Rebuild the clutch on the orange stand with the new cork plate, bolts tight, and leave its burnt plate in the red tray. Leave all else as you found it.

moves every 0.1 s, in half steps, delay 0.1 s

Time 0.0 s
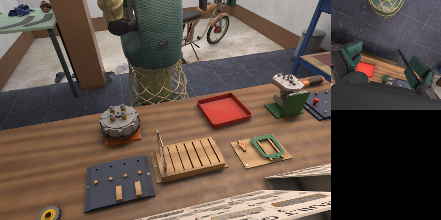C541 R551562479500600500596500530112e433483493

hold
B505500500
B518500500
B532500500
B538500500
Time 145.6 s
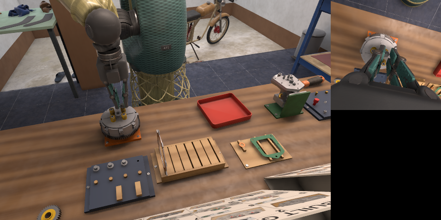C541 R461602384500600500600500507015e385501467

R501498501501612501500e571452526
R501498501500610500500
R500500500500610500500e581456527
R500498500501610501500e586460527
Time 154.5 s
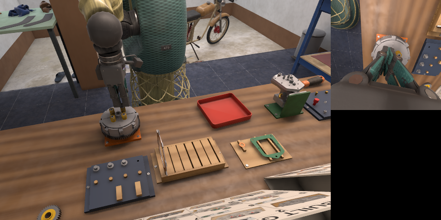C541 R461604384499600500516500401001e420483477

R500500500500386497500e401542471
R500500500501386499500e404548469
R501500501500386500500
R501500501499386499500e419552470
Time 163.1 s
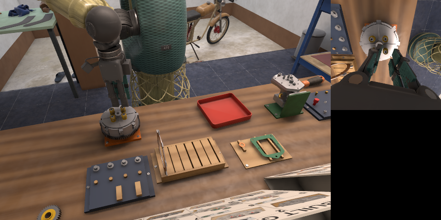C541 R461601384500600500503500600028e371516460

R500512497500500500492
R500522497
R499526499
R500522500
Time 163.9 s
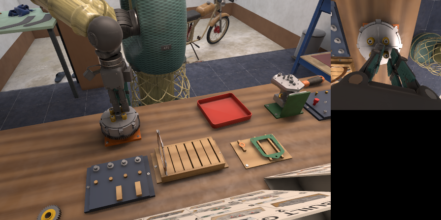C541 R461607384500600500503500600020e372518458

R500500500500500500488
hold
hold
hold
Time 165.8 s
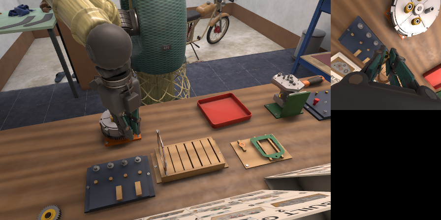C541 R474601346500600501572499569012e403517443

R526554427497544500500e568544455
R514566458497526500500e537538469
R504562484497510500500
R500538500
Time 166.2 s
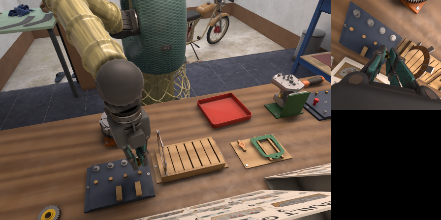C541 R478613332500600501588500548012e418526433

R500516503
hold
hold
hold
hold
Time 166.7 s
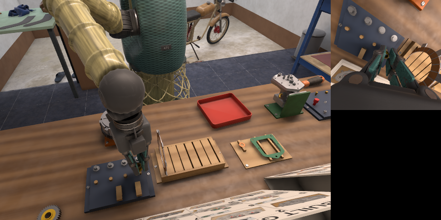C541 R479616333500600500588500548012e418528432

hold
R499498501
hold
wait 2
R503506500
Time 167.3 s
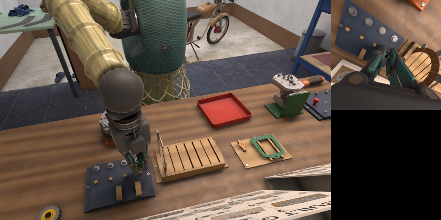C541 R478616333500600500588500548012e418527432

R503516500
R501524501
R501524501
R501516501
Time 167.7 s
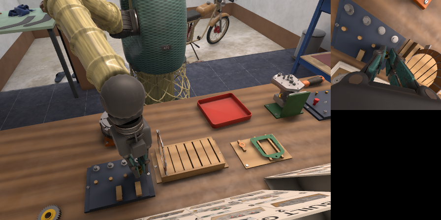C541 R478620333500600500588500548012e418528432

hold
hold
R500498500500500500510
R500498500500500500507
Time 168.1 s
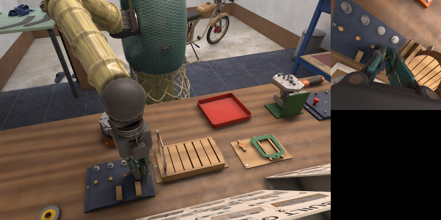C541 R479621333500600500588500548012e418529431

hold
hold
R501494501
R501468501
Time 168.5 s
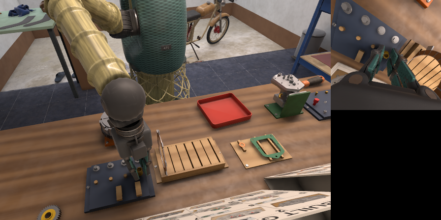C541 R478621333500600500588500548019e418529431

R500436503
R494422514e484470521
R483428531500498500509
R463452559500496500500
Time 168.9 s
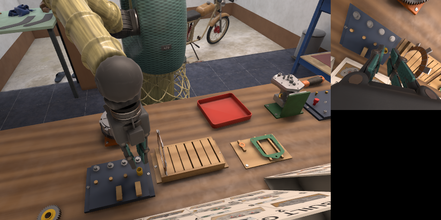C541 R478608335500600499588500548019e417525434

R449474585500496500500
R443482596503496500500e412454562
R443482599503494500500e409464562
R442486597503494500500e411468566
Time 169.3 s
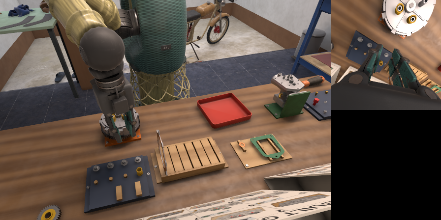C541 R467602353500600499586500551028e402514446

R446486593501496501500e421472565
R459494575501496501500
R472506551
R484508527
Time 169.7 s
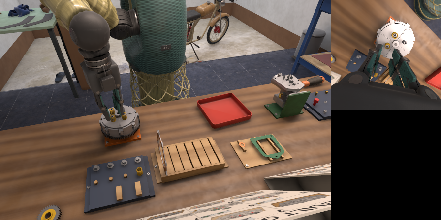C541 R456600370500600499584501554028e384508459

hold
hold
hold
R499512499500500500492
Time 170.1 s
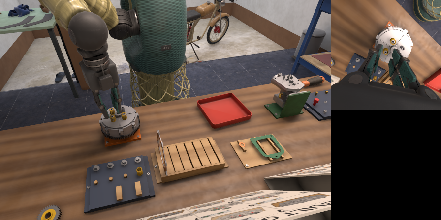C541 R455601372500600500584500554028e382507462

R499524499
R500528500
R500522500
R500512500
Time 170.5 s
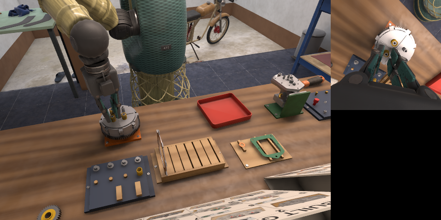C541 R455606372500600500584500554020e382508460

R501506501
hold
hold
R500500500500500500489
hold
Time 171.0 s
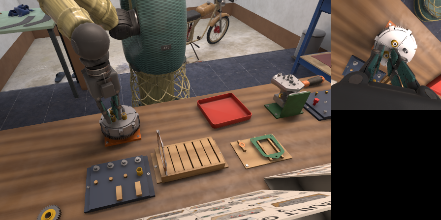C541 R455607372500600500584500554020e382509460

hold
hold
hold
R500500500500500500496
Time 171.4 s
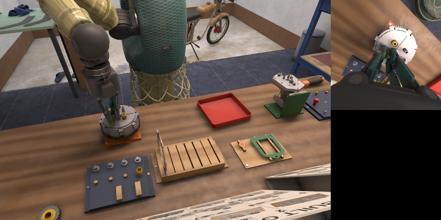C541 R455607372500600500584500554012e382509460

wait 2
R501470501e496496507
R503442497e499490513
R509446477
R517470455500502500500
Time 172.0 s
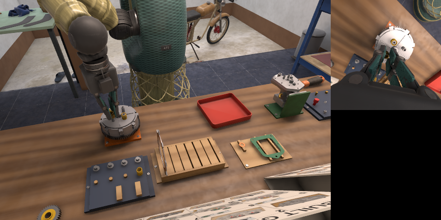C541 R455601372500600500584500554012e382508461

R526496427
R530510411500504500500e560528441
R533514405500504500500e564536437
R533514405497506500500e568538438
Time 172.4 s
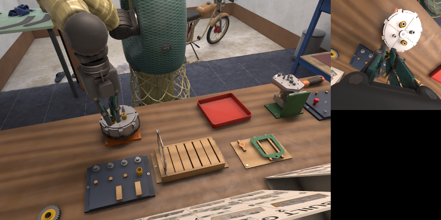C541 R459598358500600501585499552012e392511453

R534514404e571542441
R533520408497504500500e569548442
R526540427e557550449
R519560448497502500500e538548459
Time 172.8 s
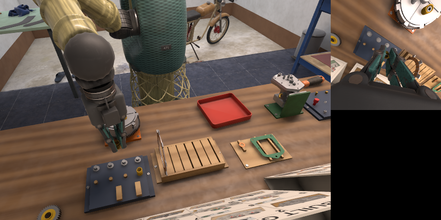C541 R466602337500600501587499549012e407520439

R510564473497502500500
R501554493
R500532503
R500514503
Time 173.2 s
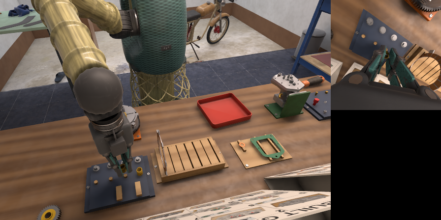C541 R469614330500600500588500548012e413528433

hold
hold
hold
R501506501
R501514501
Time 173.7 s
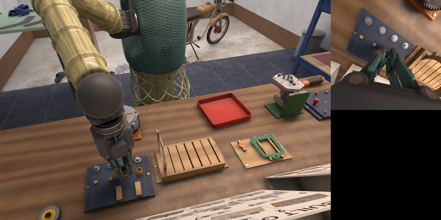C541 R469616330500600500588500548012e412529433

R500522503
R499522501
R500514500
hold
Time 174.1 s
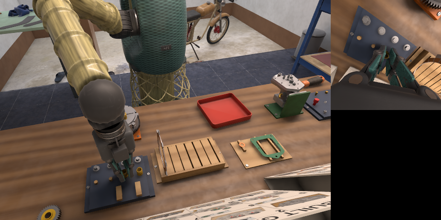C541 R469621330500600500588500548012e412530432

hold
hold
R501500501500500500510
R501500501500500500507
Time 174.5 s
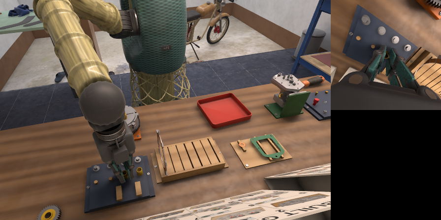C541 R469621330500600500588500548012e412530432

hold
hold
R500482500
R500450500
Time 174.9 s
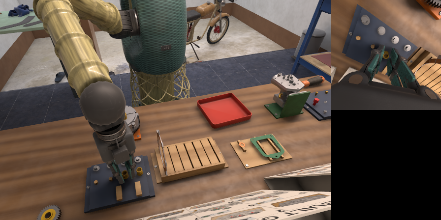C541 R469621330500600500588500548019e412530432

R500426508500502500500e491474517
R499422524500508500500
R496440549500516500509
R491464582500528500500
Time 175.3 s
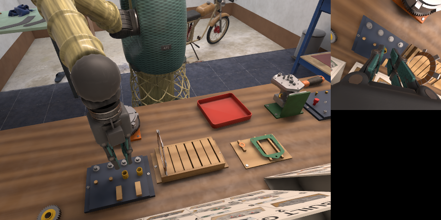C541 R468607334500600500590500544019e411524436

R488478605501536501500e453434566
R488482613503538500500
R488484610503536500500
R488484610503536500500e466438573
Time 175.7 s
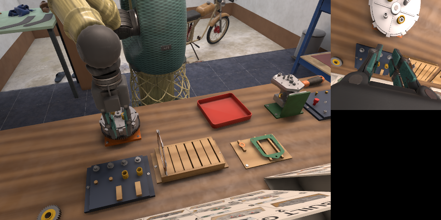C541 R466602356500600500598500520028e402510449

R491490596501532501500e473450564
R493502572501524501500
R496508541503516500500
R499506516
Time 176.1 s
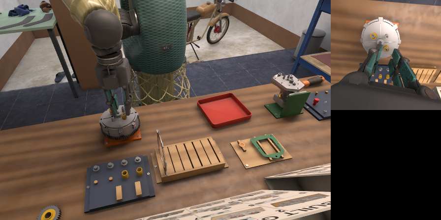C541 R463601374500600499600500499028e396499463

hold
R501500501
hold
R501504501500500500492
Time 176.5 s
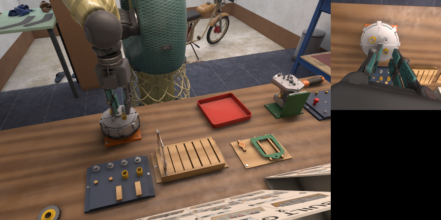C541 R463601375500600500600500497028e396498464

R501516499
R501524499
R501524499
R501516501
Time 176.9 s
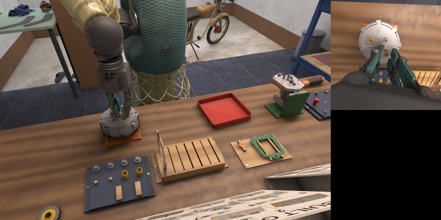C541 R463605375500600500600500497020e396499463

R501508501
R501504501
hold
R500500500500500500488
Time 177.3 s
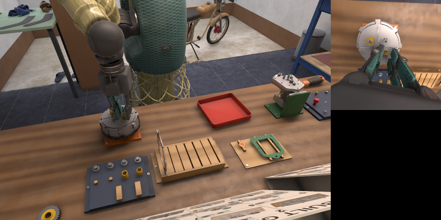C541 R464607375500600500600500497020e397499462

hold
hold
hold
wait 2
R501470501e494496508
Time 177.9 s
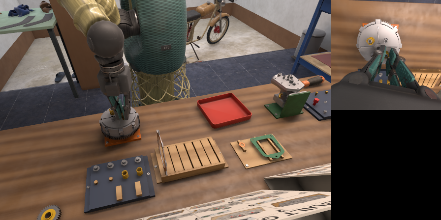C541 R463607375500600500600500497012e397499462

R500442497e493490516
R499444476500496500500e500498500
R497470449500494500500e510514476
R493498419501492501500e520534455
